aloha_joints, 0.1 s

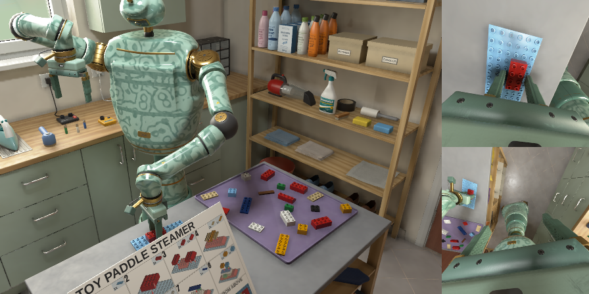R joints 126 25 -99 99 -96 111 -144, 403 -84 446, 0 0 -100, 0 -100 0, 110. L joints 67 35 -94 78 95 -80 35, 481 224 32, -1 0 -100, -57 -82 0, 41. Torso joints 449. Base. Camera 1313 772 838, -83 -31 -45, -35 94 -1
[1.167, 0.610, -1.640, 1.355, 1.659, -1.402, 0.617, 0.37, 2.194, 0.441, -1.734, 1.728, -1.673, 1.934, -2.522, 1.00, 0.449, 0.000, 0.000, 0.000]

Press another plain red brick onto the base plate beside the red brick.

[1.196, 0.715, -1.644, 1.526, 1.668, -1.445, 0.640, 0.37, 2.195, 0.439, -1.733, 1.729, -1.673, 1.934, -2.519, 1.00, 0.449, 0.000, 0.000, 0.000]
